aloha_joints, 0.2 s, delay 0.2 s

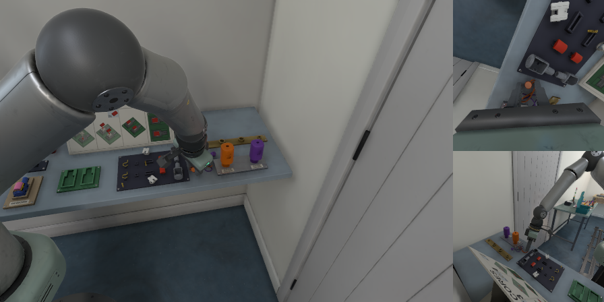R joints 82 47 45 115 -43 22 -153, 434 -321 22, 33 5 -94, 58 78 24, 25. Torso joints 353. Base. Camera -150 -444 617, 75 4 -66, 10 -99 5
[1.423, 0.822, 0.786, 2.006, -0.749, 0.387, -2.664, 0.23, 0.353, 0.000, 0.000, 0.000]

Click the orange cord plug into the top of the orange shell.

[1.425, 0.819, 0.789, 2.006, -0.746, 0.389, -2.666, 0.00, 0.353, 0.000, 0.000, 0.000]
